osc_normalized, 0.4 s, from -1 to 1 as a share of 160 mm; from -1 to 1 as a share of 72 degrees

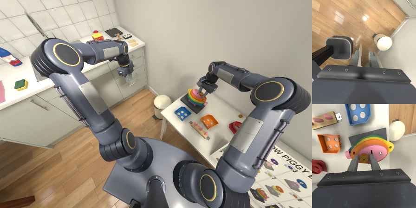R 585 -112 155, 0 0 -100, 59 81 0, 34. L 469 400 219, 0 0 -100, 100 0 0, 29. Base. Camera 38 26 749, 49 20 -85, 37 -93 0

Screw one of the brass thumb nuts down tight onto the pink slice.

[-0.003, 0.000, 0.003, -0.001, 0.001, 0.036, 0.99, 0.000, 0.000, 0.000, 0.000, 0.000, 0.000, 0.48, 0.000, 0.000, 0.000]
